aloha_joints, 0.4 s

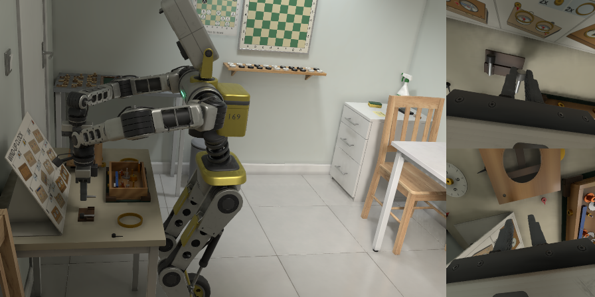R joints 73 24 -78 84 -106 92 -32, 490 -93 101, 0 0 -100, -100 0 0, 28. L joints 96 37 -120 96 -88 63 -123, 455 179 58, 0 0 -100, 0 -100 0, 16. Torso joints 406. Base. Camera 385 1680 854, -24 -90 -37, -97 21 11
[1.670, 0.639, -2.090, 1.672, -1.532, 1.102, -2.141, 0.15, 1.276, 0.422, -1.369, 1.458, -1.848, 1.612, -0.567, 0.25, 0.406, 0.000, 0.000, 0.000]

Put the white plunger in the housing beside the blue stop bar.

[1.722, 0.440, -2.042, 1.713, -1.482, 1.151, -1.922, 0.00, 1.277, 0.422, -1.369, 1.459, -1.847, 1.613, -0.566, 0.25, 0.406, 0.000, 0.000, 0.000]
